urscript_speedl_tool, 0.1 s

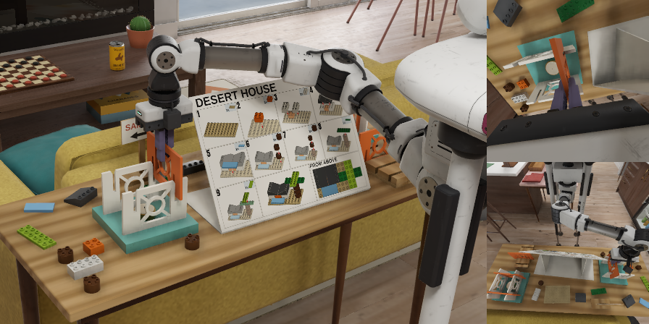R -138 770 1545, 0 100 0, 84 0 54, 5. Camera 933, 2 45 89, 100 -4 0

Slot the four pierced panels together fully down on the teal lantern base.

speedl(in_tool([0.002, -0.002, 0.059, 0.00, 0.00, 0.00]), a=5)
rq_move(254)
